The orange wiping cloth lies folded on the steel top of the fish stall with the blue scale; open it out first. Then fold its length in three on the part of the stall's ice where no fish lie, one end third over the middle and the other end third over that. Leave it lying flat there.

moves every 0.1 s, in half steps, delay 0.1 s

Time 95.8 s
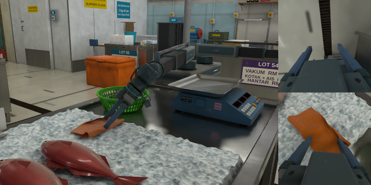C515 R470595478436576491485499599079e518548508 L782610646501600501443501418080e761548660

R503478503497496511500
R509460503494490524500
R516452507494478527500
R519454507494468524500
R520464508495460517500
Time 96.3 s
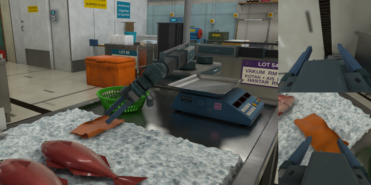C515 R473589478426565481474500597079e526548518 L782610646501600501443501418080e761548660

R520476508495456511500
R517484508494456506500
R517488508497456503500
R516490507497462503500
R510492507499472501500
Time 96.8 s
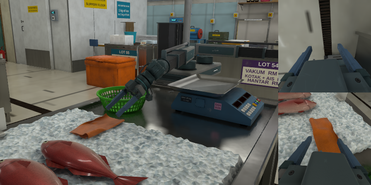C515 R477584480434558453442500581079e526548534 L782610646501600501443501418080e761548660

R507494504499486501500
hold
R500496503499500499500
hold
hold
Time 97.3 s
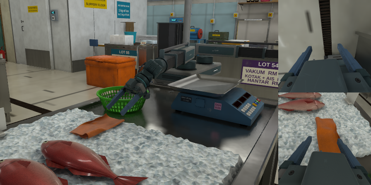C515 R479584480440557444432500573079e525548540 L782610646501600501443501418080e761548660

hold
hold
R512474522492496509500
R528452543483492517500
R541444564481488517500
R547450569482488516500
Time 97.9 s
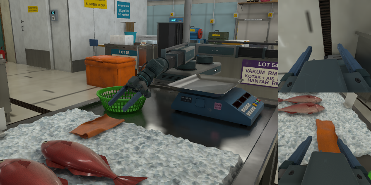C515 R483578486438548438429500570079e531548552 L782610646501600501443501418080e761548660

R543458565486490515500
R532468547490494510500
R516482526493496504500
hold
R499496501
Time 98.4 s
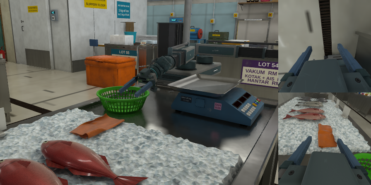C515 R491571498439536430424500565079e537548567 L782610646501600501443501418080e761548660

hold
hold
hold
hold
hold
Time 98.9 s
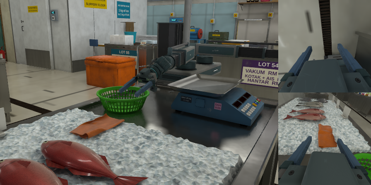C515 R491571498439536429424500565079e537548567 L782610646501600501443501418080e761548660

hold
hold
hold
hold
hold
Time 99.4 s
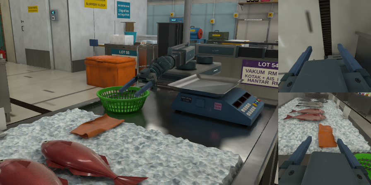C515 R491571498439536429424500565079e537548567 L782610646501600501443501418080e761548660

done
